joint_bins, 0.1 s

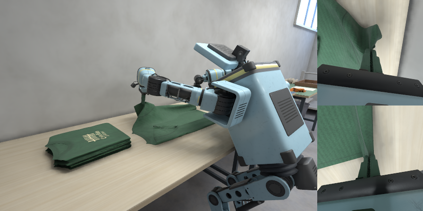R joints 140 33 -117 87 -79 70 -40, 606 -210 66, 13 -1 -99, 99 0 13, 4. L joints 132 32 -95 61 94 -88 -80, 679 277 134, 12 0 -99, 94 -33 12, 3. Torso joints 334. Base. Camera -356 982 484, 74 -61 -29, -63 -78 2

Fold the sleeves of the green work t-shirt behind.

129 130 128 133 125 126 132 5 130 133 129 139 128 127 138 7 128 128 128 128
